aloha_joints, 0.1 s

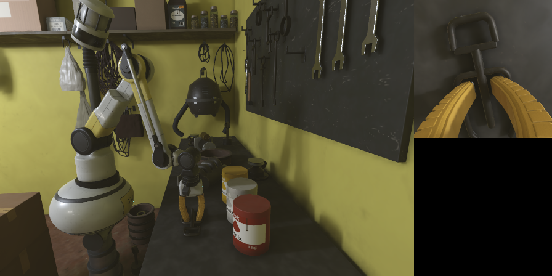R joints 20 43 164 0 90 70, 451 -153 5, 0 0 -100, -100 0 0, 26. Torso joints 226. Camera 482 -920 503, 5 98 -21, 100 -5 -3
[0.350, 0.749, 2.869, 0.003, 1.570, 1.218, 0.23, 0.226]

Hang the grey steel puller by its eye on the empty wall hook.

[0.350, 0.766, 2.879, 0.003, 1.573, 1.218, 0.22, 0.226]
